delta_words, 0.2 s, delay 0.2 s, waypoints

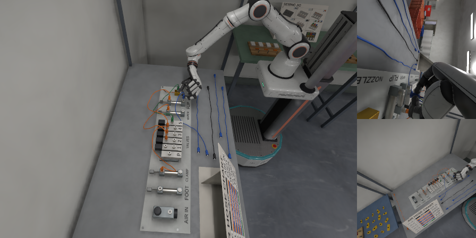R 77 814 771, -61 53 -59, 68 -4 -73, 0, tips 25 49 155, 27 77 157, 9 64 89, -15 61 79, -31 60 72. Base. Camera 903, 5 80 59, 100 -6 0

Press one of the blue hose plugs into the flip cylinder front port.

R down 14 tipnear 1 tipright 1 open 1t501508496i501493496m500500500r500499501l500500500 B500500500
